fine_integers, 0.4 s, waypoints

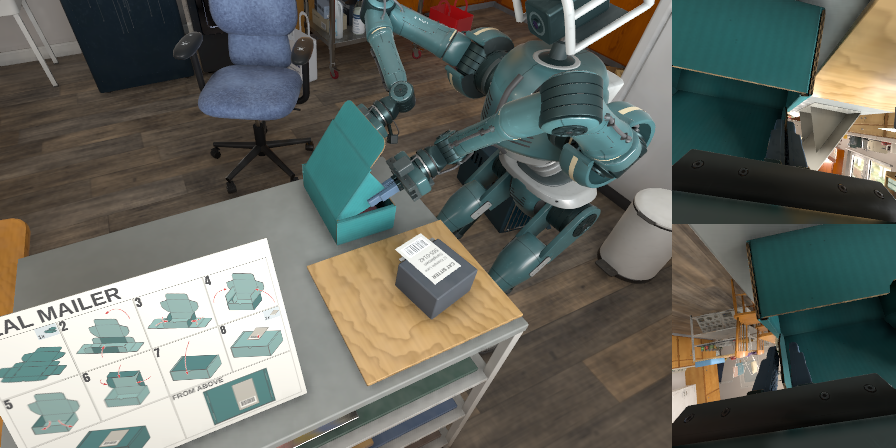R 496 -172 109, 88 2 -48, -3 100 -2, 16. L 507 39 110, 89 -4 -45, 6 100 2, 2. Base. Camera 874 643 757, -29 -63 -72, -91 41 0
49601,-17179,10945,-453,20742,-34,1607,50680,3866,11003,718,20337,-161,205,0,0,0

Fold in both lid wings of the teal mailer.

45794,-17094,10945,-351,22443,-48,1907,50790,3726,10836,713,20409,-205,24,25,26,-2
